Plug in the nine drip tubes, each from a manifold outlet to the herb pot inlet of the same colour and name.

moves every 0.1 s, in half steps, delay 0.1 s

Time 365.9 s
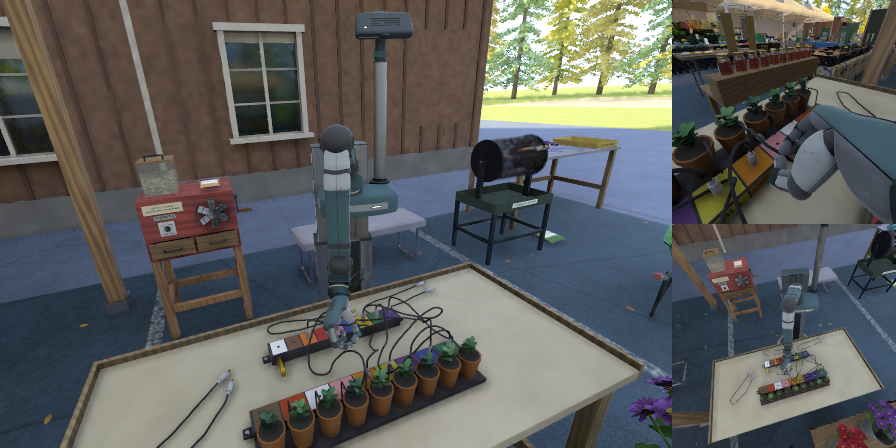C522 R503659421546576454430500429000t517533607i519551608m506543574e498536490

R500500502t500505500
Rt500505500
Rt500505500
Rt500505500
Rt501502498i501498499
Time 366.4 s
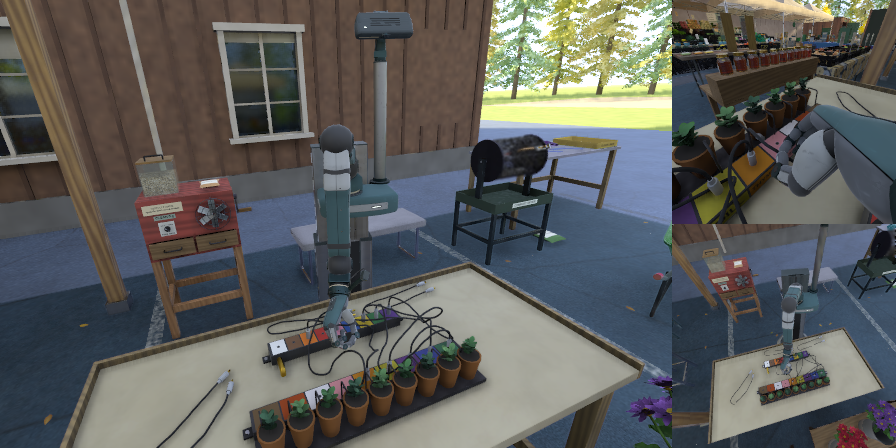C522 R502659421546576454430500429000t517540607i519552608m506544574e498536490

R498498500i501497499m500500498
R498492502t501501498m500500497
R495482503t500502499m500500497
R493472503i500498499m500500497
R491460504500502500500m500500497
R489450506500504498500
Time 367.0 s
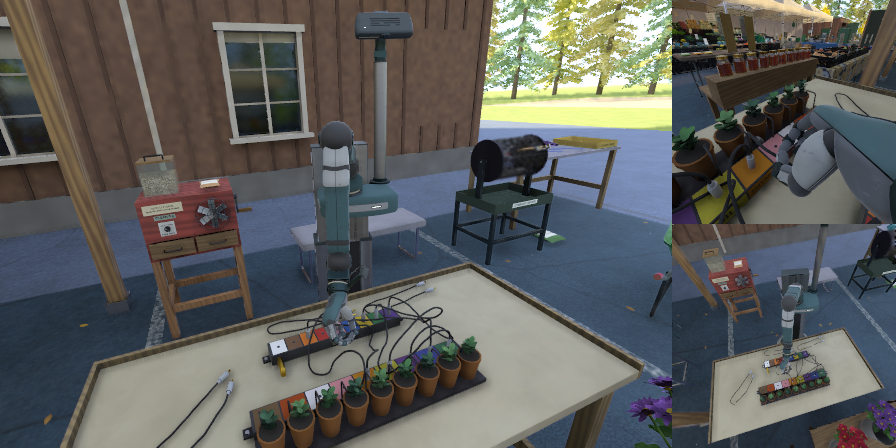C522 R502656421545576454429500429000t518539606i520551608m506544571e498533491

R484442509501508494500
R479438512502512488500
R475434513503518484500
R470434517504522478500
R464440515503528474500t500502499
